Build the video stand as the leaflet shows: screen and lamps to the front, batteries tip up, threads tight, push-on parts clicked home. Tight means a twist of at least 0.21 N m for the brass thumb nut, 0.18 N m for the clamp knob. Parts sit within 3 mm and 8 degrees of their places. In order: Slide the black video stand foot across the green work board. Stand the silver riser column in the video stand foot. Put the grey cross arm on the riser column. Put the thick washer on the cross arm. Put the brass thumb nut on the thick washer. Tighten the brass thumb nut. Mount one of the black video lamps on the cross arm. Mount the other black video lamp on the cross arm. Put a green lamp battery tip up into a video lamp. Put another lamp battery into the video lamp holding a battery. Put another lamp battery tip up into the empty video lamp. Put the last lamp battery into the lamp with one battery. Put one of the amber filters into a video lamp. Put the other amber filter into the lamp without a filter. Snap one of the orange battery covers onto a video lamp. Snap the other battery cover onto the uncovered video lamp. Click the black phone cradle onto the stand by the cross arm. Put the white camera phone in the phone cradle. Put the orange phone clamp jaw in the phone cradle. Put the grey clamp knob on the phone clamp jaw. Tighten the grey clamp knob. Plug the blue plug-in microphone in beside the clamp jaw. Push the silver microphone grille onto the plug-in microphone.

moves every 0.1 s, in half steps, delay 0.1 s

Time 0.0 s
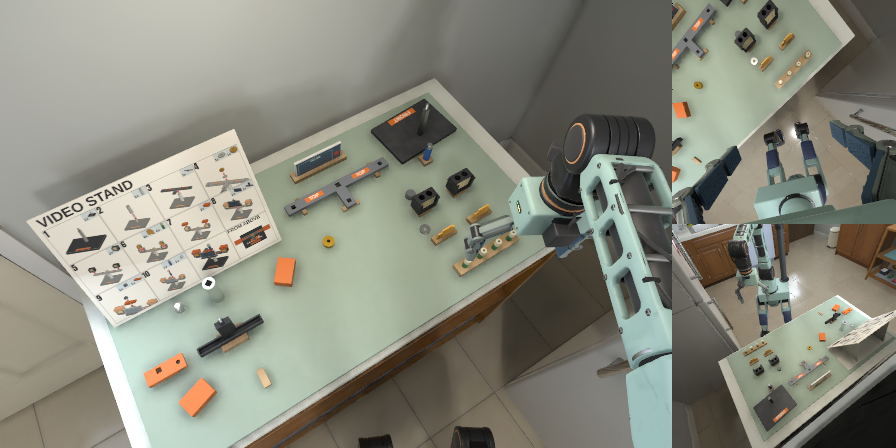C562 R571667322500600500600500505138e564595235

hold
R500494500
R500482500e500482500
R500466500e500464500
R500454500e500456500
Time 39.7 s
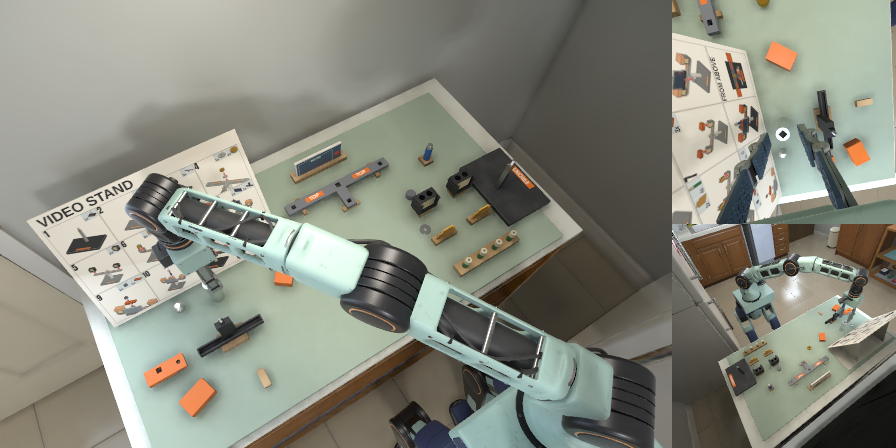C562 R433711329501600500557500418048e514635295

hold
hold
hold
hold
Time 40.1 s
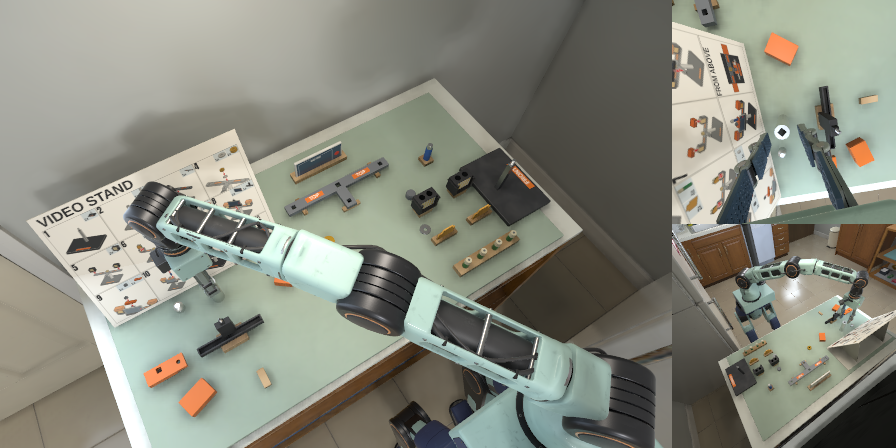C562 R432713328500600500558500418048e513637295

R497512503498496501500
R493526504497492499500
R495534504
R496536501
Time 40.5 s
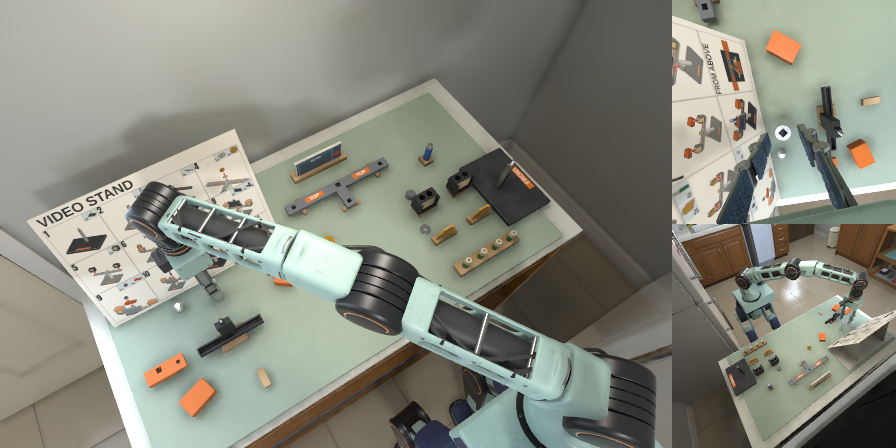C562 R431717329500600499560499420048e512643297

R498532501
R500528500
R500516500
hold
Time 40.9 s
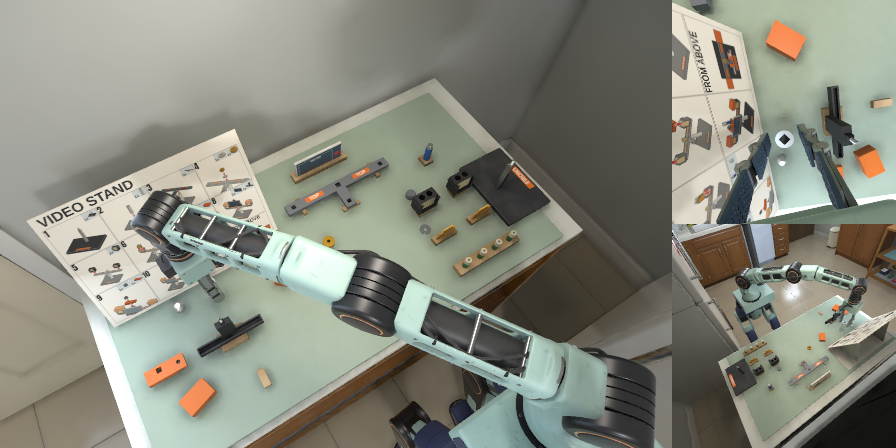C562 R431723329501600499560499420048e512644297

R500500500
R500500500500500500460
R500500500500500500460
R500500500500500500460
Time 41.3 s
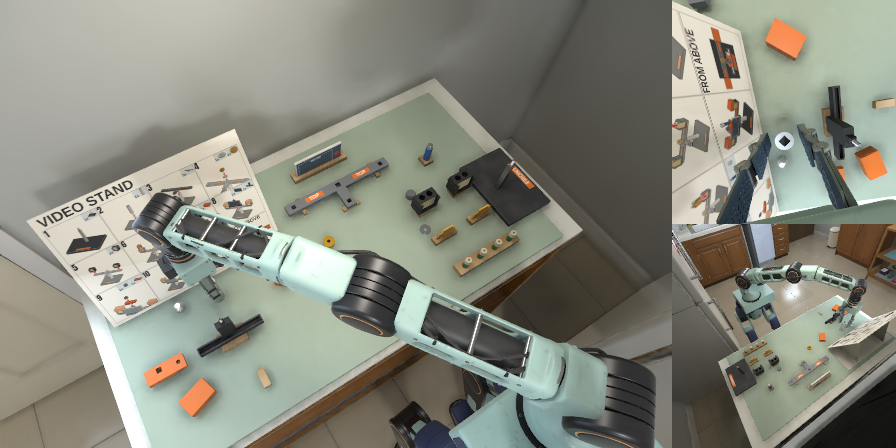C562 R431723329500600499560499420047e512645297

R500500500500500500462
hold
hold
hold
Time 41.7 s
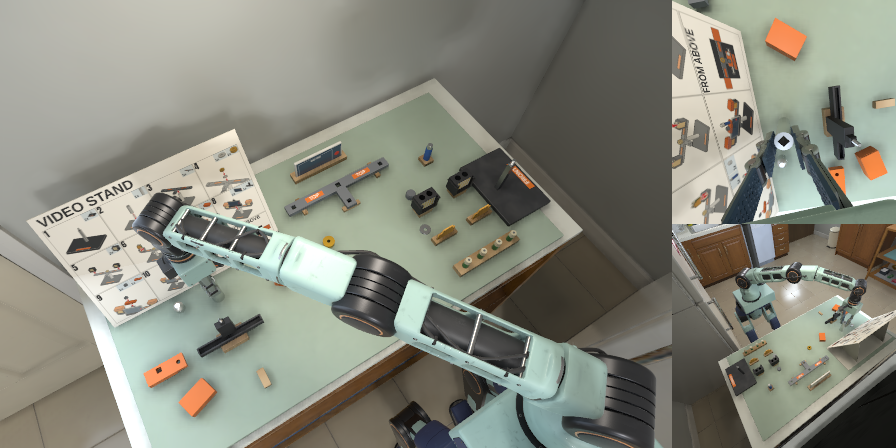C562 R431723329500600499560499420027e511645297

hold
R504484501
R514466506
R541450519500504500500
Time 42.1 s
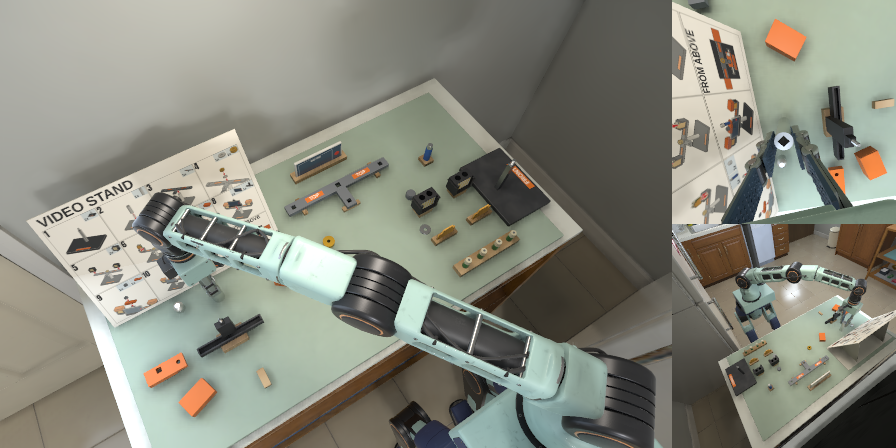C562 R431722329500600499560499420027e512643297

R568442531500508500500
R590444539498510501500
R604448545498510501500e573392513
R610456545499512498500e573408513
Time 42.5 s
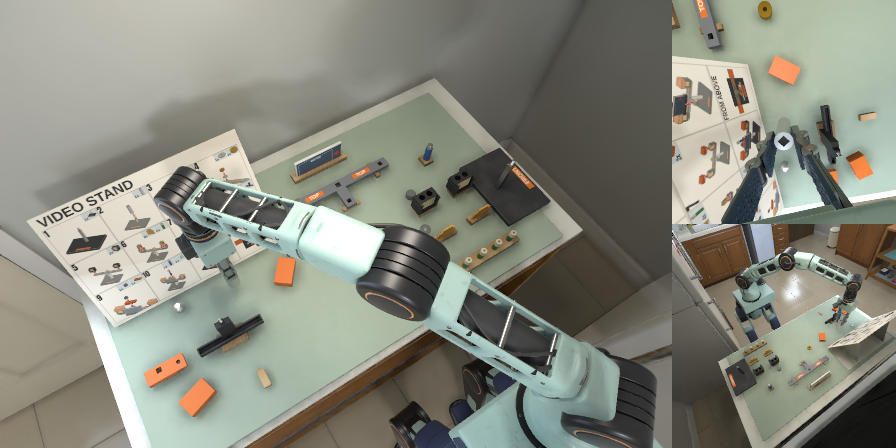C562 R447710336499600499556500417027e526615298

R613460547499512498500e569422508
R613462547499512498500
R611466547499512498500
R613468549499512498500
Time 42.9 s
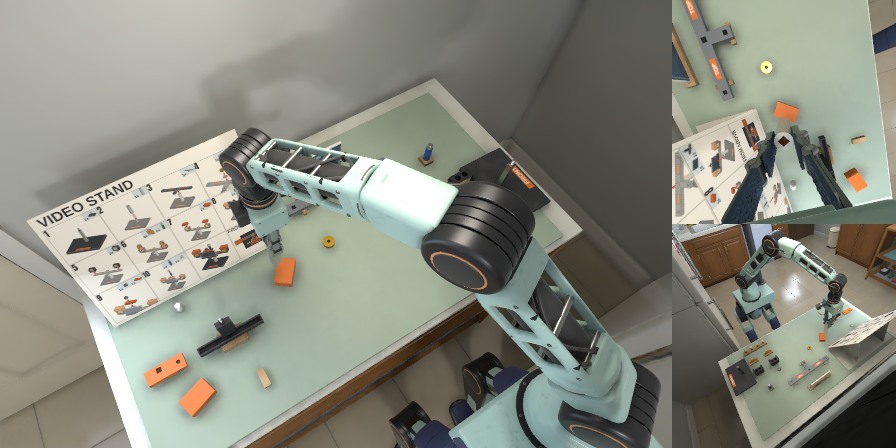C562 R469702345498600499549500413027e538602299

R614468551499512498500
R616470550499512498500
R611472547497512499500
R612474549497512499500
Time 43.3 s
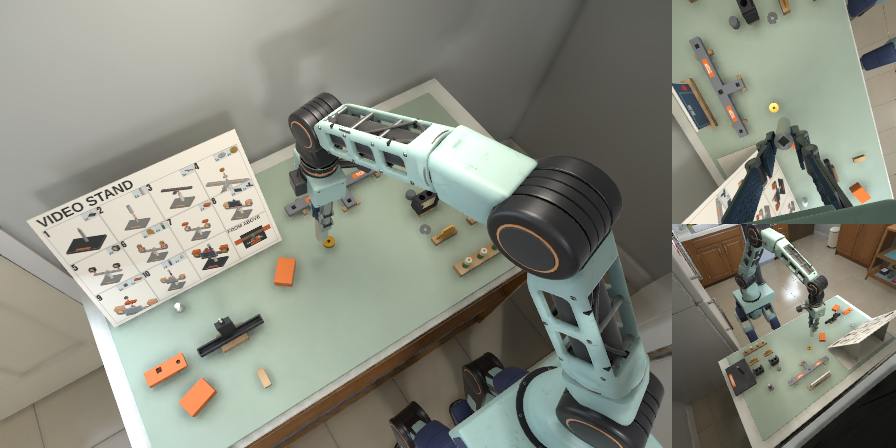C562 R497694357498600499539500408027e555590299

R613476549499512498500
R618476549499512498500
R615476548499512498500
R614478551499512498500
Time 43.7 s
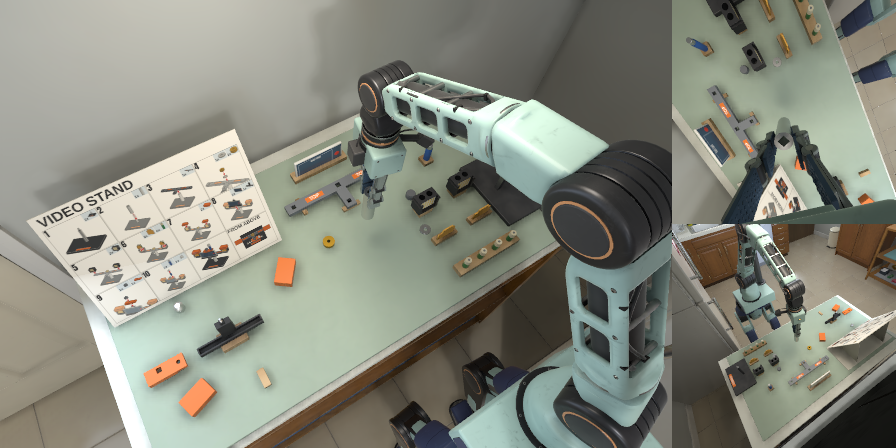C562 R522689368498600498531499405027e566586299

R613480549499512498500
R613482549500514500500
R615484548500514500500
R616484550499512498500
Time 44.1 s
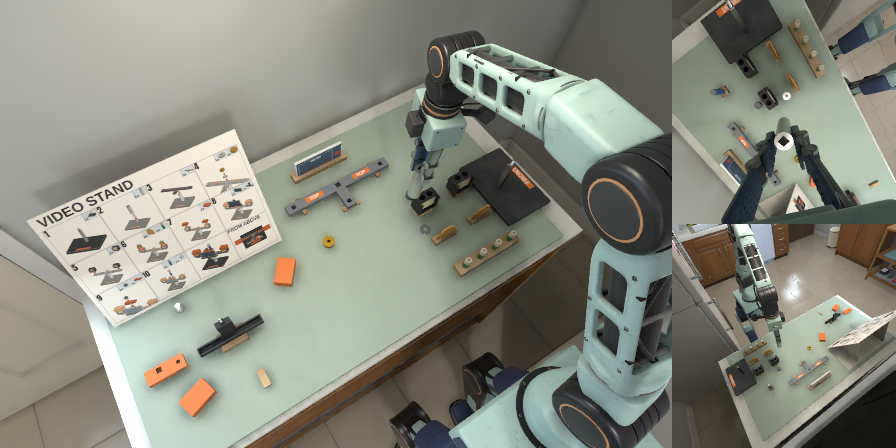C562 R545685378498600498522499403027e572585301

R614486551499512498500
R613490549500512500500
R616492550502512499500
R615496548501512497500
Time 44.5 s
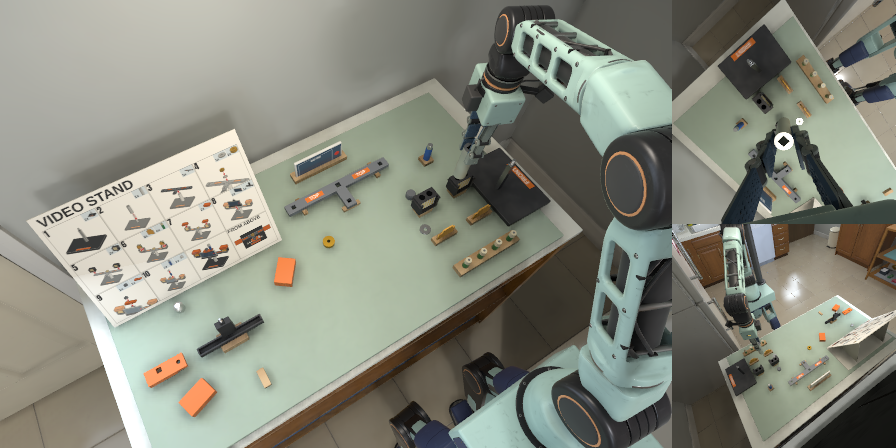C562 R570682389497600498513498401027e578586307

R615502548499512498500
R604514545500512500500
R590522539502510499500
R558528524
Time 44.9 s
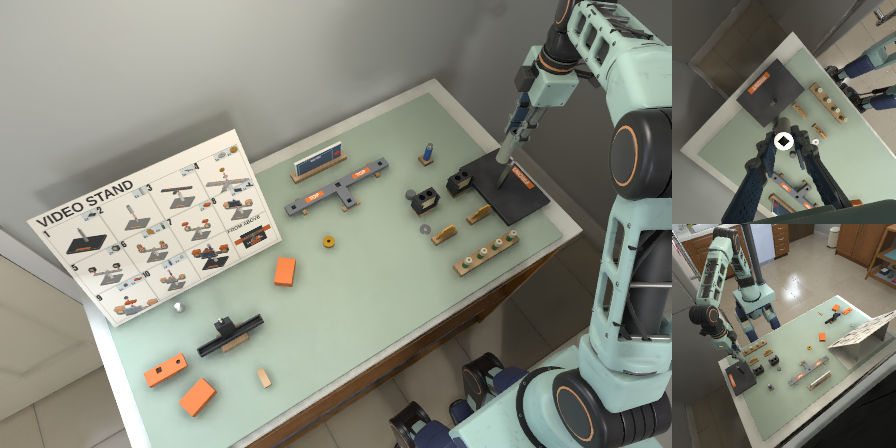C562 R595683399497600497504498400027e584592317

R526530511501502497500
R507518502
R500506500
hold
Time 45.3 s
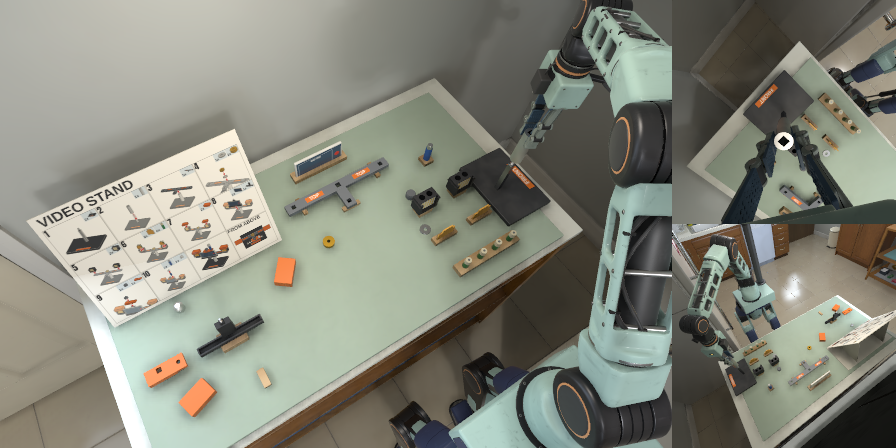C562 R603689403498600498501498400027e587595322

hold
hold
R498510501501502502500
R498522501
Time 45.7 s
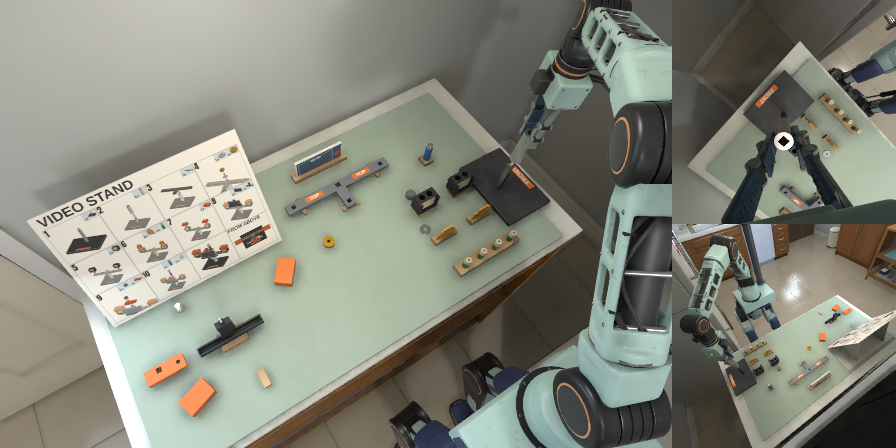C562 R603689403498600498501498400027e587595321

R497526499502502499500
R497522499502502499500
R499520498
R500518500
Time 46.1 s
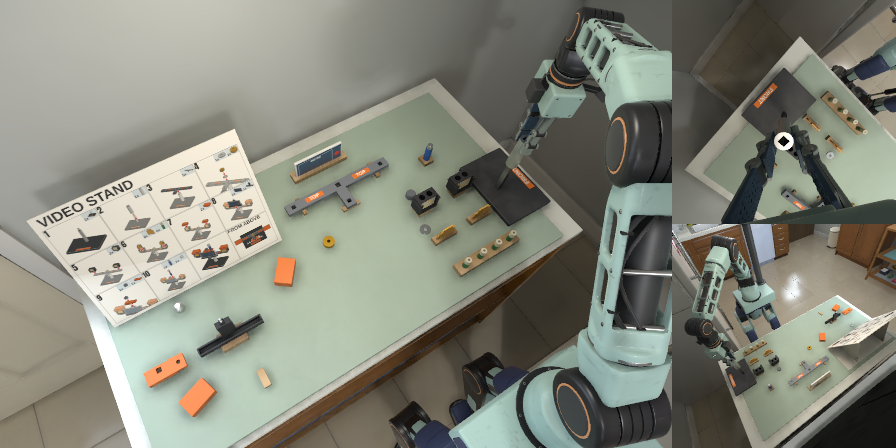C562 R603694403497600499499499400027e586596322

hold
hold
R501506502
R503496501
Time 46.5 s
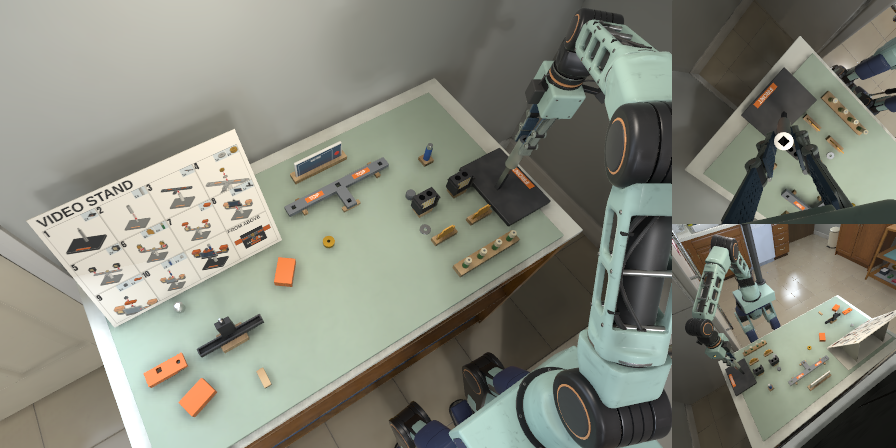C562 R603694403498600500499500400027e586596322

R503484501
R502472499
R500470500
R500478500
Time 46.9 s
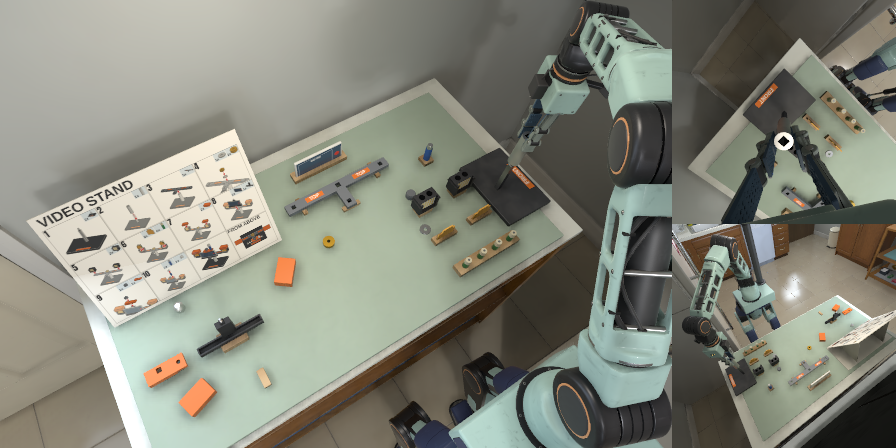C562 R603691403497600500499499400027e587595322

R500488500
hold
hold
hold
hold
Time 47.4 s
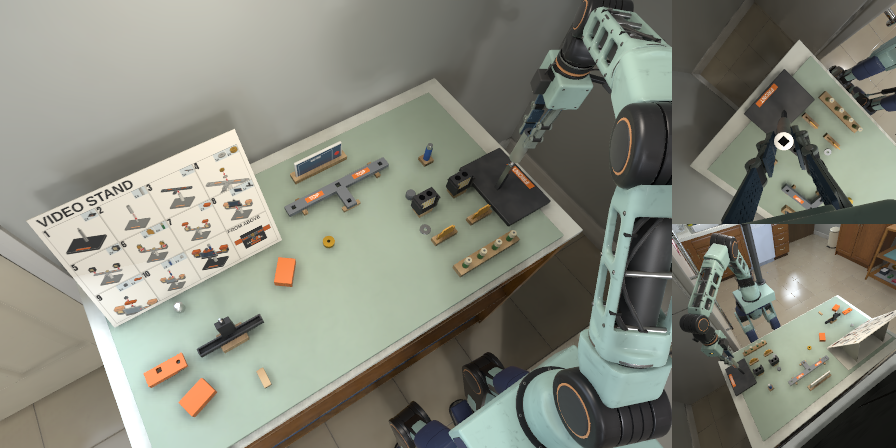C562 R603688403497600499499499400027e587594321

R500508500
R500518500
R500522500
R499522498
R499518498
